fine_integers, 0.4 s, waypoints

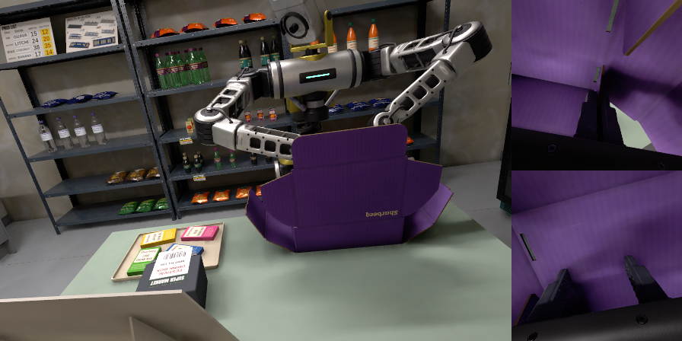R 441 -85 15, 1 0 -100, 8 100 0, 66. L 482 81 62, 43 -4 -90, 10 100 0, 3. Base. Camera 1125 -210 457, -93 -3 -35, 2 99 -15
44099,-8467,1480,1278,31308,3,6611,48195,8148,6155,1323,26895,-295,283,0,0,0

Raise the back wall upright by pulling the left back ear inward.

43970,-8756,2480,1415,31303,3,3611,47960,8048,5223,1440,27075,-282,366,6,-1,0
